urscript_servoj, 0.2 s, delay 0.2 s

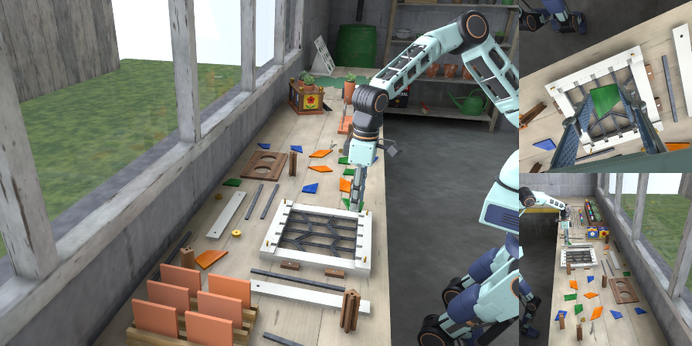R joints -12 39 51 95 -34 63 -122, 377 380 166, 1 -1 -100, -28 96 -1, 51. Torso joints 385. Base. Camera -5 1308 708, 55 -71 -43, -79 -62 1
servoj([-0.2148, 0.6893, 0.8911, 1.6561, -0.6020, 1.0956, -2.1361])
rq_move(162)
set_torso([0.385])
set_base([0.000, 0.000, 0.0000])

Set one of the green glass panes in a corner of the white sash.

servoj([-0.3704, 0.8666, 0.8174, 1.5920, -0.7256, 1.0063, -2.1306])
rq_move(170)
